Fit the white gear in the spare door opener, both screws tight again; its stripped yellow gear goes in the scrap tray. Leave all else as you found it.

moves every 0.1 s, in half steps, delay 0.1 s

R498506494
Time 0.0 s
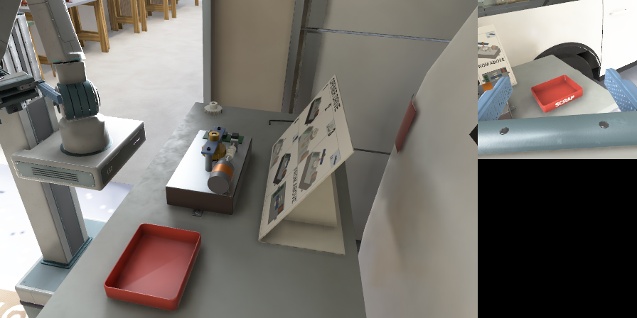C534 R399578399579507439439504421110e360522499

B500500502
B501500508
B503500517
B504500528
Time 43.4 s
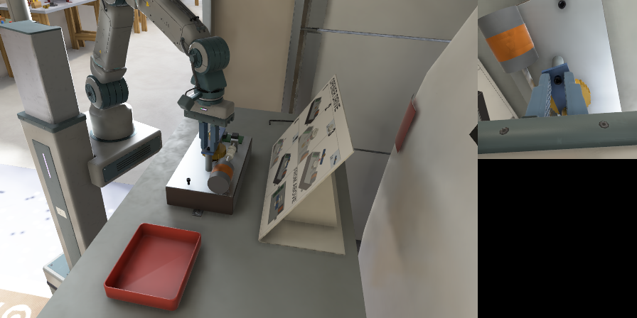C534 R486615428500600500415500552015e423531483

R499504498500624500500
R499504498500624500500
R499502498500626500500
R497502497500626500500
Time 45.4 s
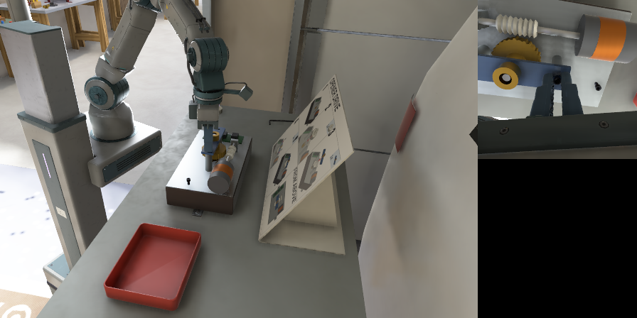C534 R486615427500600500513500401008e439535497

R501502498502372499500
R501502498500372500500
R499502498500374500500
R499502498500374500500
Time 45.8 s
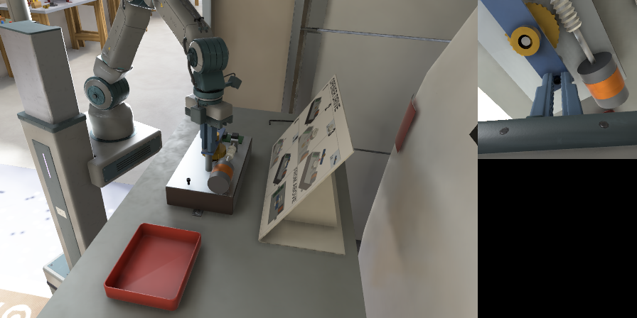C534 R486615427500600499585500448008e435533494

R499502498502374501500
R499502498501374502500
R499502498501376502500
R499502498501376502500
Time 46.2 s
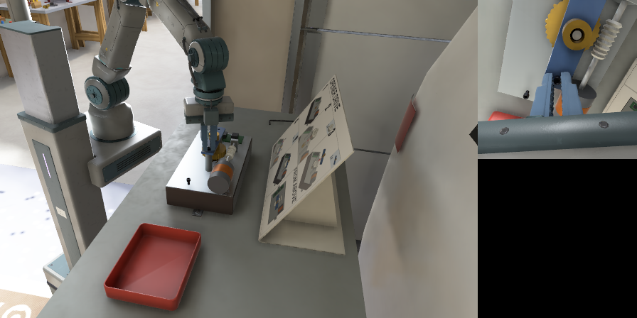C534 R486615427500600499594500534008e431532491

R499502498502374501500
R499502498502374501500
R498502499500374500500
R498502499500374500500
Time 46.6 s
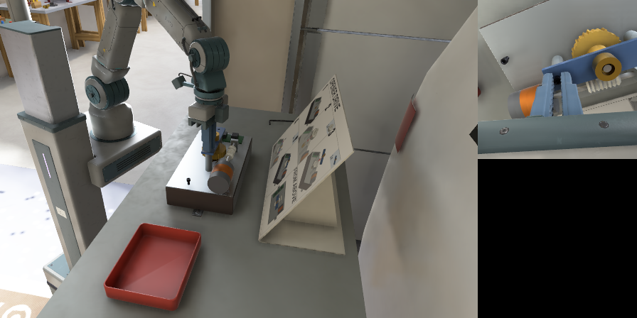C534 R486615427500600500532500595008e428532488

R498502499501374502500e481494493
R498502499501374502500
R497502497502376501500
R497502497502376501500
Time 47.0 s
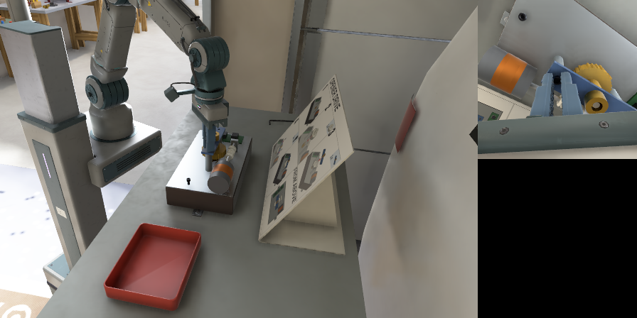C534 R486615428500600500446501584008e424531485

R499502496501374502500
R499502496500374500500
R499502496500374500500
R499502496500374500500
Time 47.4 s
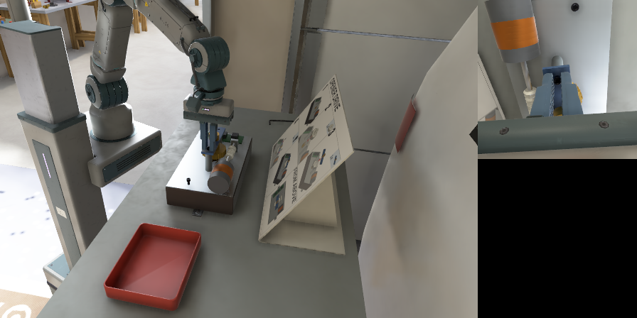C534 R486615428500600500401500510008e422531482

R499502496500382500500
R499502496500424500500
hold
R499502498500496500500
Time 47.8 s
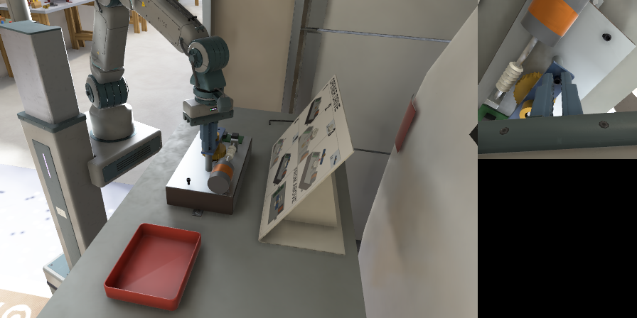C534 R485614428500600500416500446008e420531480

hold
R499502498500508500510
R499502496500550500507
R499502496500596500500
